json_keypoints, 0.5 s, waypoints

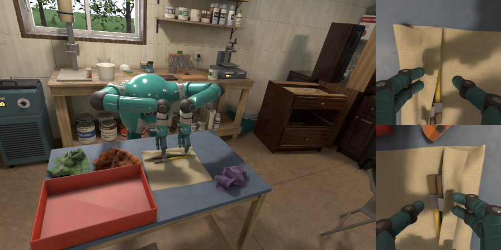R 555 -66 67, 11 -1 -99, -99 5 -11, 42, tips 0 -31 146, 12 29 146, -12 29 147. L 565 57 67, 10 0 -99, 99 -5 10, 43, tips 0 30 146, 12 -29 147, -12 -30 147. Base. Camera 1400 -364 689, -79 40 -46, 40 91 11
{"right": {"points": [541.7, -64.6, 186.2, 585.8, -67.1, 70.4, 523.8, -64.3, 63.5], "thumb": [0.0, -30.5, 145.6], "index": [11.5, 29.2, 146.4], "middle": [-11.5, 28.8, 146.6]}, "left": {"points": [552.8, 57.1, 186.0, 596.5, 55.5, 69.9, 534.2, 58.5, 63.4], "thumb": [0.0, 30.3, 145.5], "index": [11.5, -29.2, 146.9], "middle": [-11.5, -30.0, 146.8]}, "base": [0.0, 0.0, 0.000]}

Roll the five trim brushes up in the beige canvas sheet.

{"right": {"points": [554.0, -64.2, 217.5, 588.6, -66.4, 97.4, 519.1, -63.2, 97.5], "thumb": [0.0, -34.5, 145.6], "index": [11.5, 33.2, 146.4], "middle": [-11.5, 32.8, 146.6]}, "left": {"points": [565.6, 56.2, 216.4, 600.1, 54.7, 96.3, 530.0, 58.1, 96.6], "thumb": [0.0, 34.3, 145.5], "index": [11.5, -33.2, 146.9], "middle": [-11.5, -32.9, 146.8]}, "base": [0.0, 0.1, 0.000]}
